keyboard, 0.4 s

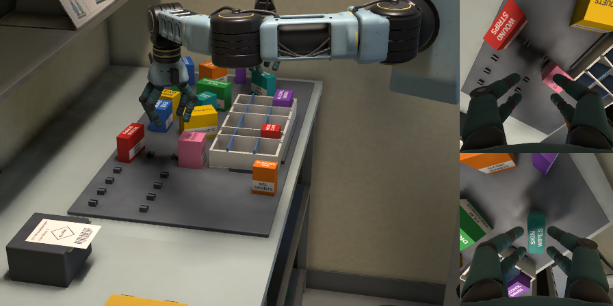R 94 710 1959, 0 100 0, 82 0 57, 35, tips 19 -27 131, 19 24 131, -19 25 130, -19 -25 130. L -133 675 1537, 0 100 0, 90 0 44, 49, tips 19 32 131, 19 -32 131, -19 -32 131, -19 32 131. Base. Camera 810, 0 45 89, 100 0 0

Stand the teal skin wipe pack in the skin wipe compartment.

R> f14 z4 index 0 1 0 middle 0 2 1 ring 0 -2 1
